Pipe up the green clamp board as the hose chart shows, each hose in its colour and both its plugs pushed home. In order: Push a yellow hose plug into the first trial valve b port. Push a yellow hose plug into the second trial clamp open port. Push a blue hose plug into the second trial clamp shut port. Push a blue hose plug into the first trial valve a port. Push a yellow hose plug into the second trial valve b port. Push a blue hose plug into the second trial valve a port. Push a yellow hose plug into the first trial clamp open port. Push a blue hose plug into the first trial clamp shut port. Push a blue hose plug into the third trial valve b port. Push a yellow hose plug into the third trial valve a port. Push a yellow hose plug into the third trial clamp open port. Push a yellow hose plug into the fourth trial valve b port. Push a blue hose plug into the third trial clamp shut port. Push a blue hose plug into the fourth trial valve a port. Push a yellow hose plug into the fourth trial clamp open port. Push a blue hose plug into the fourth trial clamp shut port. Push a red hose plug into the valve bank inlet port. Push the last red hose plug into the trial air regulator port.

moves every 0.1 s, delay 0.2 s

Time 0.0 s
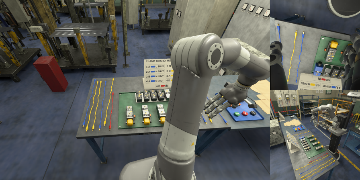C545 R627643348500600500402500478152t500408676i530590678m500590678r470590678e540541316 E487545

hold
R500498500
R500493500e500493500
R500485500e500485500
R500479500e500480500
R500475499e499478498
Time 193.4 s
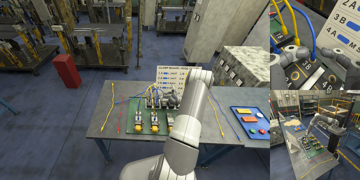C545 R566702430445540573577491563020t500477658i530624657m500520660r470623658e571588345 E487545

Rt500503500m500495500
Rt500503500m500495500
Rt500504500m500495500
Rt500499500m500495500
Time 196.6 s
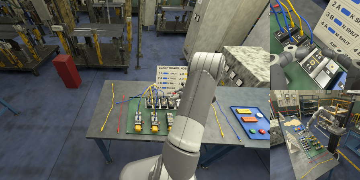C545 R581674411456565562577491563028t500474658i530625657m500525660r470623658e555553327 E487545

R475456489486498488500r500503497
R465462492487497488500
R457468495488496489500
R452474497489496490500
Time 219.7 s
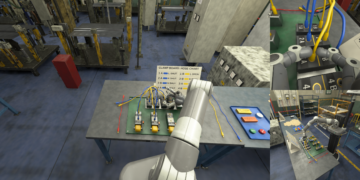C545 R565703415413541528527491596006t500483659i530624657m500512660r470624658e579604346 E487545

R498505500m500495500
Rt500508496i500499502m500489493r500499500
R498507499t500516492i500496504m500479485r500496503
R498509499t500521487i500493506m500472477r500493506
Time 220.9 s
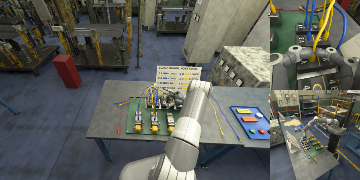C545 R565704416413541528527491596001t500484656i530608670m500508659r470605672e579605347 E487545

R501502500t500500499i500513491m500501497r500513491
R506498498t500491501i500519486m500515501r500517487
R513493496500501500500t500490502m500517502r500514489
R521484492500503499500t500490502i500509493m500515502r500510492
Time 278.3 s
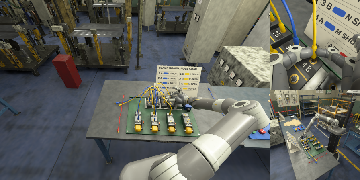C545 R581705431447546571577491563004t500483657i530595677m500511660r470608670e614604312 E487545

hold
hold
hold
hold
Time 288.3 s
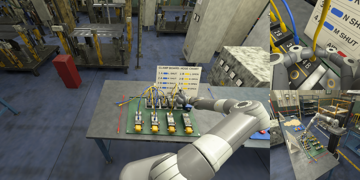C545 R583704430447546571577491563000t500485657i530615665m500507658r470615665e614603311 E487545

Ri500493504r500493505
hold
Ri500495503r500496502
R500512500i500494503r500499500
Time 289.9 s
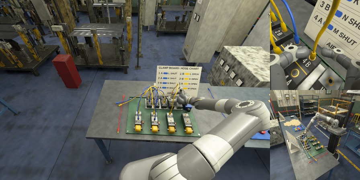C545 R584703428447546571577491563025t500475658i530624657m500523661r470625657e614601309 E487545

R500501500t500505500m500495500
R501502500t500506500m500494500
hold
Rt500504500m500494500
Rt500503500m500494500
Rt500503500m500494500
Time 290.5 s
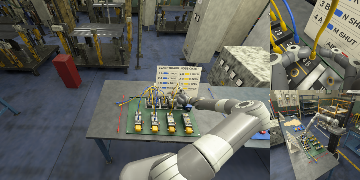C545 R584703428447546571577491563014t500480658i530624657m500518661r470625657e614602309 E487545

Rt500504499m500494499
Rt500499499m500494499
R500502501t500501498m500497498
R499505501t500508495i500495504m500488492r500497503
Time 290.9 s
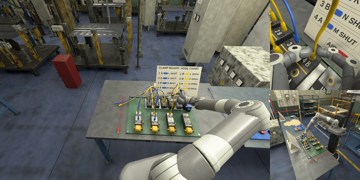C545 R584703428447546571577491563005t500483658i530624657m500511660r470625657e614602309 E487545

R499505500t500513493i500493506m500483489r500492507
R500505500t500514493i500492506m500481488r500491508
R500508501t500515492i500492506m500478486r500491507
R500511501t500517490i500492506m500476483r500491507
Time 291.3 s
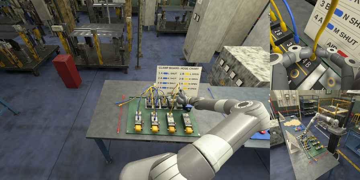C545 R583704429447546571577491563003t500483657i530619661m500509659r470620661e614602310 E487545

R501512500t500518490i500492505m500474482r500492505
Rt500519489i500492505m500473481r500493505
Rt500518489i500492505
Ri500492505r500495503
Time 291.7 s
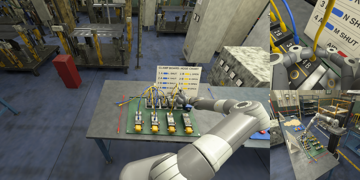C545 R583704430446546571577491563001t500484657i530611667m500508658r470611668e614603311 E487545

Ri500492505r500499500
Ri500492504
Ri500495502r500501500
R501507500t500511493i500505497m500482488r500504497
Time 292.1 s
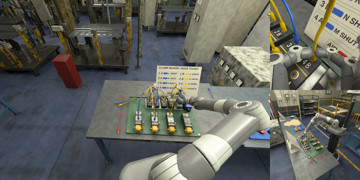C545 R583704430446546571577492563000t500485656i530600674m500508658r470605672e614603311 E487545

R501503500t500499499i500517490m500500497r500512491
R505499496499500499500t500490503i500521487m500514502r500515488
R510494490499501499500t500488503i500519487m500517502r500514489
R519486483497501497500t500489503i500513490m500515503r500509493
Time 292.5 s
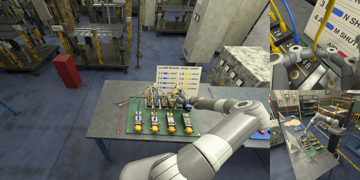C545 R583704429447546571577492563003t500483656i530608670m500510658r470613666e614601310 E487545

R524478479495500496500t500495500m500506501
R529472478492500494500t500499499
R533468478489501491500
R536464479488501490500i500501499
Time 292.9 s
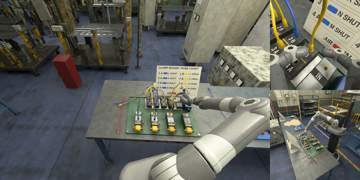C545 R592697421450553569577492563029t500473659i530624658m500525660r470625657e611587305 E487545

R535463480487501489500
R535464480485501489500
R535464480484501488500
R535465478485502488500
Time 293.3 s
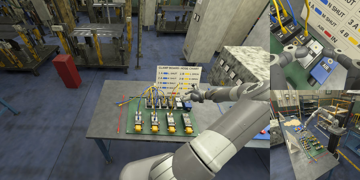C545 R608682411461571558578491562028t500473658i530625657m500525660r470625657e597565306 E487545

R535467476485502489500
R535472471486502490500
R535479467487503491500
R534491463489505493500
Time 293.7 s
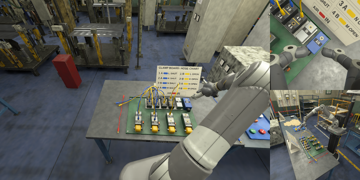C545 R624668400476587542578492562028t500473658i530625657m500525660r470625657e585554307 E487545

R534503462491506495500
R535515464492507496500
R536522467493508497500
R536526471493509497500
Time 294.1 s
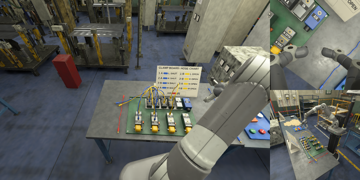C545 R639666384487594530583494556028t500473658i530625657m500525660r470625657e584553306 E487545

R537528474494510497500
R538528476494510497500
R539529476493510497500
R538529477493510497500
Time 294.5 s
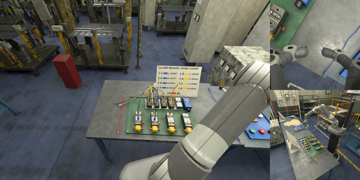C545 R655678371494597522590495544028t500473658i530625657m500525660r470625657e591560309 E487545

R538530478493510497500
R538529477494511497500
R538529476494511497500
R537528475493512498500
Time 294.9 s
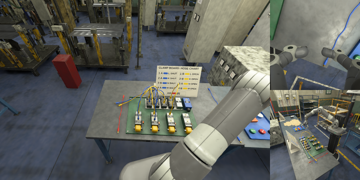C545 R672691360500599512595497530028t500473658i530625657m500525660r470625657e599573313 E487545

R536528474493512498500
R534527474494511498500
R531526474495511498500
R523525478496509499500
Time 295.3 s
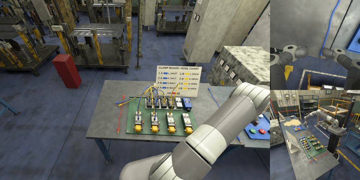C545 R688704348503600501599497513028t500473658i530625657m500525660r470625657e607590315 E487545

R516525484497506499500
R509522491498504499500
R504518496
R501510499
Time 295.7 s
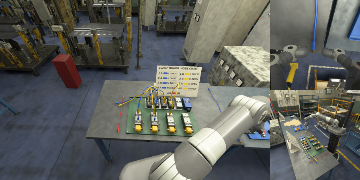C545 R697713340503600496600497502028t500473658i530625657m500525660r470625657e611601314 E487545

hold
hold
hold
hold
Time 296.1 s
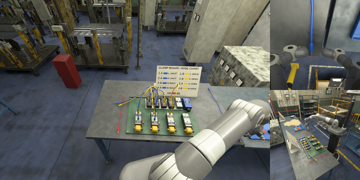C545 R698718339503600495600497500028t500473658i530625657m500525660r470625657e613605314 E487545

R499501499500503500500
R498503497500507500500
R497505496500509500500
R497507496500510500500
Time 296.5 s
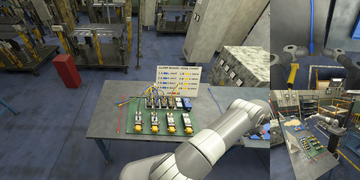C545 R698719339503600495600497497028t500473658i530625657m500525660r470625657e612605314 E487545

R497510496500509500500
R498512496500508500500
R499512497500505500500
R499510498500503500500
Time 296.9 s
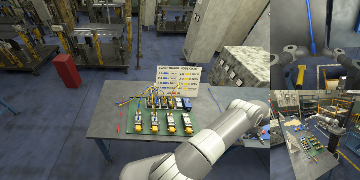C545 R697722337502600494598497483028t500473658i530625657m500525660r470625657e612607314 E487545

R499507499
hold
hold
Rt500504500m500496500
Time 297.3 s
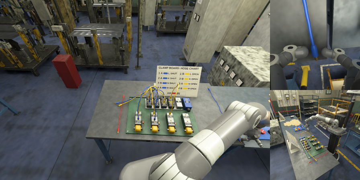C545 R697726336502600494598497479028t500473658i530625657m500525660r470625657e613609314 E487545

Rm500495500
Rt500504500m500495500
Rt500503500m500495500
Rt500503500m500495500
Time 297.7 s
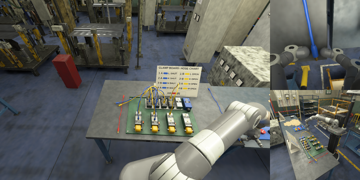C545 R697726336502600494598497479020t500477658i530625657m500520660r470625657e613609314 E487545

Rt500503500m500495500
Rt500503500m500495500
Rt500504500m500495500
Rm500498500
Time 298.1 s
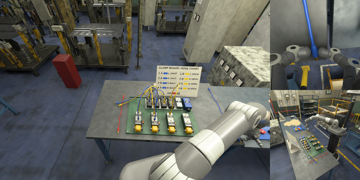C545 R697726336502600494598497479012t500480658i530625657m500515660r470625657e613609314 E487545

Rt500505497i500497503m500489494r500498502
Rt500512493i500493506m500479486r500495505
Rt500517489i500493506m500471478r500491508
Ri500492506m500473480r500491507
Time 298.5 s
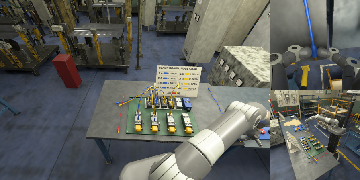C545 R697726336502600494598497479007t500482657i530622659m500512660r470623659e613609314 E487545

Rt500518490i500492506m500472481r500492506
Ri500492506r500492506
Ri500492505r500492505
Ri500492505m500471480r500492505
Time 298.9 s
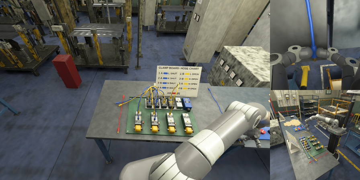C545 R697726336502600494598497479005t500483656i530612667m500511659r470613667e613609314 E487545

R500498500i500492505
R500488497i500492505r500494503
R501476493
R501464490r500495503
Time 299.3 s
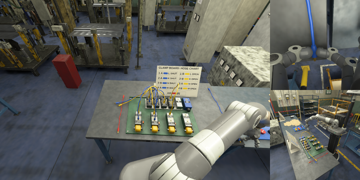C545 R697724336502600494598497479005t500483657i530603673m500511660r470604672e612607314 E487545

R500457487501499500500r500495503
R499452486501498500500
R498449486501498500500r500498500
R496448486502498500500
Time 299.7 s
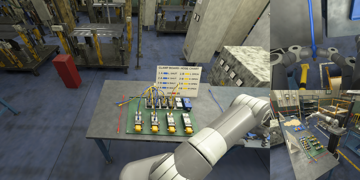C545 R697706331503600496598496480005t500483657i530600675m500511660r470598675e610592312 E487545

R495448486502498500500r500499500
R494448486502497500500r500498501
R493448487503496501500
R491449487504495501500
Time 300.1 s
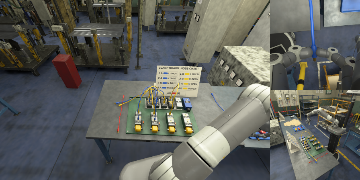C545 R695684325505600499599495484005t500483657i530599675m500511660r470596676e604574306 E487545

R490449486504495500500
R488448487504495500500e483467477
R487449488505494500500
R486450488505494501500
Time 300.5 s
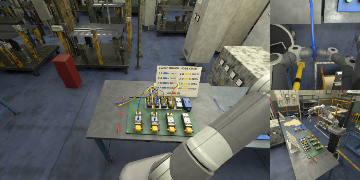C545 R691661319505600506600495491005t500483657i530599675m500511660r470595676e596558297 E487545

R484450488506493501500
R482451489506493501500
R480451490506492501500
R478452491507491501500
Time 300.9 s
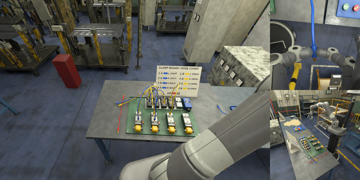C545 R683639314505599515600495501005t500483657i530599675m500511660r470595676e586546287 E487545

R475454491507491501500
R470457493507491502500
R466465497507491502500
R464491505503495501500
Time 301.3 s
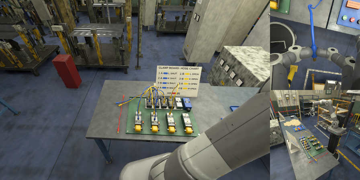C545 R672619311502597526599494514005t500483657i530599675m500511660r470595676e574536279 E487545

R466518513499500500500
R473536519497505500500
R482544520496509500500
R487547520497513500500
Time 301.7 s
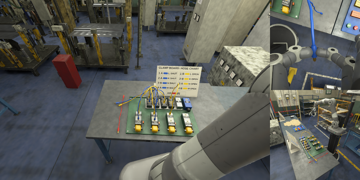C545 R658623316502596527599494515005t500483657i530599675m500511660r470595676e564531277 E487545

R488547520497515499500
R488545521498516499500
R488542521500518499500
R489537519502519499500
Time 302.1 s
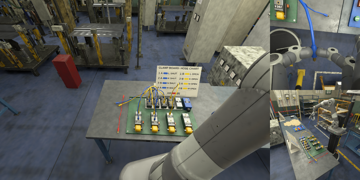C545 R653644325507597521600494494005t500483657i530599675m500511660r470595676e563533282 E487545

R489532518503518498500
R489528517503518498500
R488526517504518498500
R488524517505518497500
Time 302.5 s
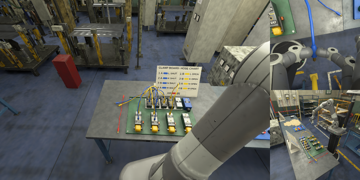C545 R648659333515597521594493466005t500483657i530599675m500511660r470595676e563534289 E487545

R487521516505518496500
R485519515505518496500
R484519515506517495500
R484518516506516494500
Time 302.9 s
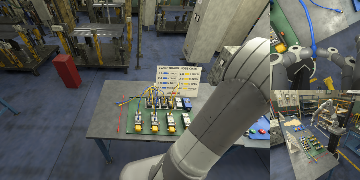C545 R642669340525594522580493441005t500483657i530599675m500511660r470595676e561535294 E487545

R482517516506516494500
R479517517506516493500
R477517517506516492500
R473516517506515490500
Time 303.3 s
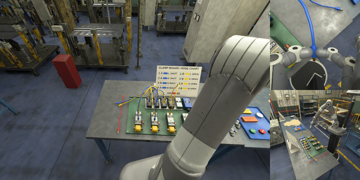C545 R636676346537590523565493424004t500483657i530599675m500511660r470595676e557536299 E487545

R469516518506514489500
R462516518506511487500
R456516518507508485500
R452514517507505484500
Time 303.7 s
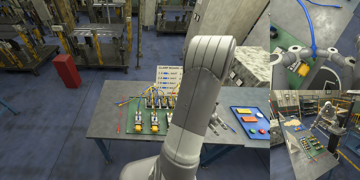C545 R622684355557580520544492410004t500483657i530599675m500511660r470595676e542542316 E487545

R450514516506501484500
R448514514506497484500
R448514513506494485500
R451514512506492487500
